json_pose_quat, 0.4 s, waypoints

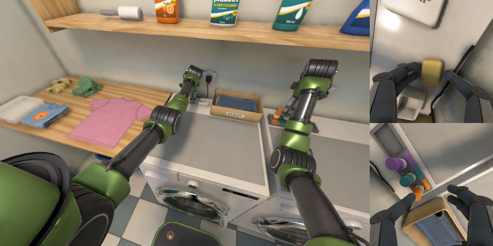R 748 -340 139, 0 0 -100, -90 43 0, 62, tips 0 -40 145, 12 39 146, -12 39 146. L 861 181 18, 3 1 -100, 95 32 3, 50, tips 0 34 145, 12 -33 146, -12 -33 146. Base. Camera 113 21 583, 66 19 -73, 27 -96 0
{"right": {"position": [0.748, -0.340, 0.139], "rotation": [0.002, 0.534, -0.846, -0.001], "gripper": 0.062, "thumb": [0.000, -0.040, 0.145], "index": [0.012, 0.039, 0.146], "middle": [-0.012, 0.039, 0.146]}, "left": {"position": [0.861, 0.181, 0.018], "rotation": [0.010, 0.584, 0.811, 0.013], "gripper": 0.050, "thumb": [0.000, 0.034, 0.145], "index": [0.012, -0.033, 0.146], "middle": [-0.012, -0.033, 0.146]}, "base": [0.000, 0.000, 0.000]}

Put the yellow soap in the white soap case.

{"right": {"gripper": 0.063}, "left": {"position": [0.860, 0.179, 0.018], "gripper": 0.043, "thumb": [0.000, 0.030, 0.145], "index": [0.012, -0.029, 0.146], "middle": [-0.012, -0.028, 0.146]}}
